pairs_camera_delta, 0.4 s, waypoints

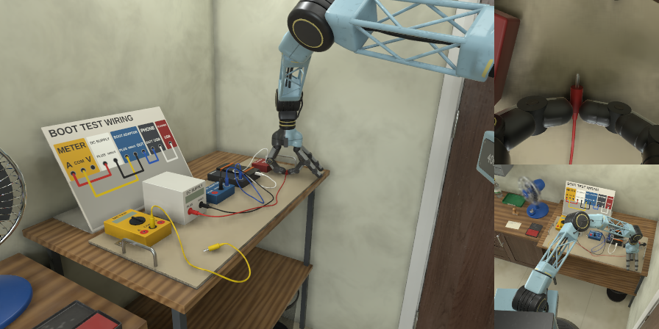R 151 32 1286, 3 94 33, 98 4 -19, 5, tips 0 -16 159, 30 125 156, 0 12 161, -30 121 160. Base. Camera 452, 0 -95 -32

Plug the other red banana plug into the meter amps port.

position x=+0 y=+1 z=+0 grip=-5 thumb thumb_x=+0 thumb_y=+2 thumb_z=-2 index index_x=+0 index_y=-8 index_z=+7 middle middle_x=+0 middle_y=-6 middle_z=-3 ring ring_x=+0 ring_y=-2 ring_z=+2 | base forward=+0 left=+0 turn_left=+0.0
